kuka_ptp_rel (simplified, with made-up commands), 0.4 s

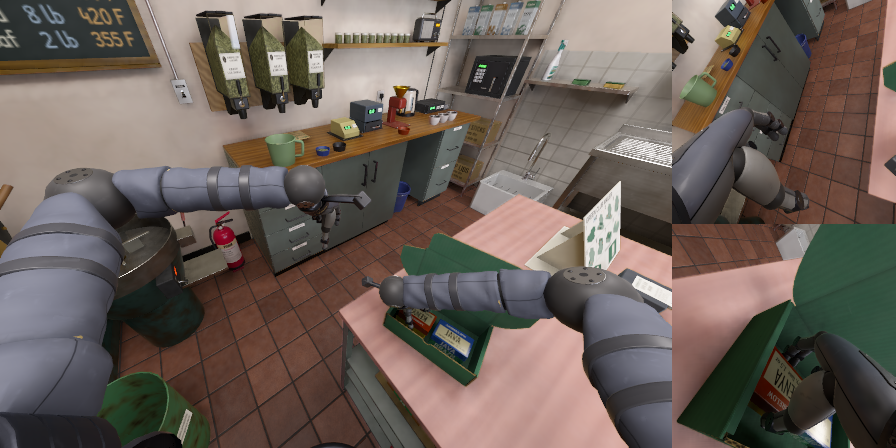R joints 80 15 -121 86 50 -86 109, 532 -143 47, -16 -31 -94, 89 -46 1, 70, tips 15 4 125, 23 89 126, 6 89 126, -10 41 63, -22 39 59. L joints 98 42 -96 112 60 -75 75, 561 135 303, 0 0 -100, -100 0 0, 79, tips 15 0 125, 24 -94 126, 6 -94 125, -10 -41 66, -22 -39 59. Torso joints 755. Base. Camera 133 19 697, 75 17 -64, 23 -97 0

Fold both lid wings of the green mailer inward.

R: PTP_REL {A1 3.90, A2 2.19, A3 2.48, A4 5.03, A5 2.15, A6 -3.57, A7 -1.28}
R: GRIP(70.2)
R: SET_ring({ring_x 0.5, ring_y -0.6, ring_z 1.0})
L: GRIP(79.5)
